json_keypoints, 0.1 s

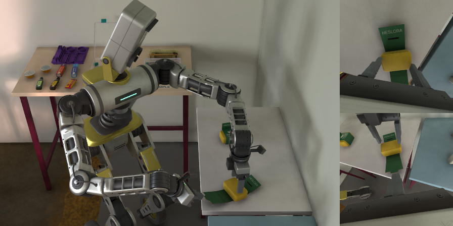R 544 8 855, 12 71 -70, 99 -16 0, 0. L 563 175 837, 0 -2 -100, 87 -50 1, 76. Base. Camera 1310 -656 1992, -65 46 -60, 59 80 -2
{"right": {"points": [530.1, -76.8, 938.9, 534.1, 9.7, 855.2, 553.8, 6.5, 855.2]}, "left": {"points": [563.2, 177.7, 956.6, 604.7, 151.5, 837.1, 521.8, 199.3, 836.1]}, "base": [0.0, 0.0, 0.000]}

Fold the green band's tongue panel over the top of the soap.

{"right": {"points": [526.2, -81.3, 909.6, 530.8, 11.6, 833.2, 550.6, 8.4, 833.1]}, "left": {"points": [564.3, 180.6, 954.8, 610.9, 170.0, 834.8, 516.8, 187.5, 834.8]}}
